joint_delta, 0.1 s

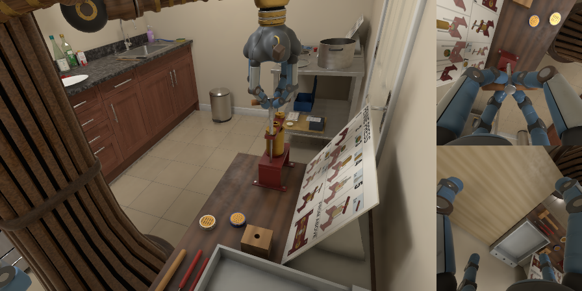R joints -34 100 85 119 79 90 5, 550 -435 368, 0 0 -100, 0 100 0, 195, tips 0 -110 179, 109 0 179, 0 109 179, -109 0 179. L joints 54 94 -87 111 -86 91 -56, 645 251 325, 0 0 -100, -39 -92 0, 19, tips 0 20 176, 18 2 176, -2 -18 176, -19 -1 176. Torso joints 432. Camera 809 -354 590, -41 74 -53, 90 43 -10

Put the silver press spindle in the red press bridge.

L548506505501508506478485t500488493i482489489m508518489r518512488
